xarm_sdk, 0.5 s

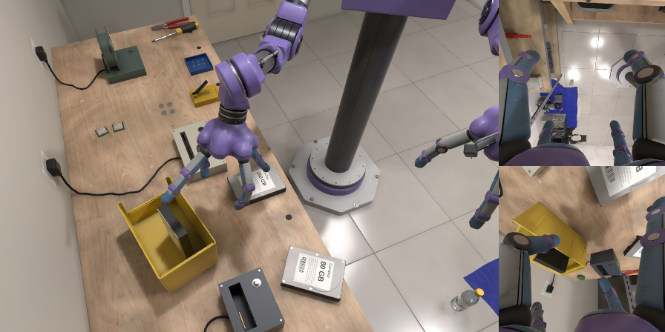R 843 -403 1065, 41 -10 -91, 61 77 19, 116, tips 0 -68 179, 144 0 160, 0 68 179, -146 0 157. L 780 132 1177, 0 2 -100, -15 -99 -2, 195, tips 0 110 179, 110 0 179, 0 -110 179, -110 0 179. Camera 1273 -240 1787, -57 -12 -81, -20 98 -1
right.set_servo_cartesian([842.8, -402.5, 1064.7, 168.2, 21.8, 137.4])
right.set_gripper_position(506)
right.move_thumb(0.0, -67.8, 178.6)
right.move_index(143.6, 0.0, 159.7)
right.move_middle(-0.2, 68.2, 179.0)
right.move_ring(-146.3, 0.0, 157.2)
left.set_servo_cartesian([779.8, 132.1, 1176.9, -179.0, 0.2, -8.8])
left.set_gripper_position(850)
left.move_thumb(0.0, 109.8, 178.8)
left.move_index(109.9, 0.0, 178.8)
left.move_middle(0.0, -109.9, 178.8)
left.move_ring(-109.9, 0.0, 178.8)

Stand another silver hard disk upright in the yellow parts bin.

right.set_servo_cartesian([755.8, -340.8, 1003.9, 165.7, 13.8, 123.2])
right.set_gripper_position(505)
right.move_thumb(0.0, -68.4, 178.6)
right.move_index(147.2, 0.0, 156.2)
right.move_middle(-0.2, 68.8, 178.9)
right.move_ring(-146.2, 0.0, 157.3)
left.set_servo_cartesian([779.8, 132.1, 1177.0, -179.0, 0.2, -8.8])
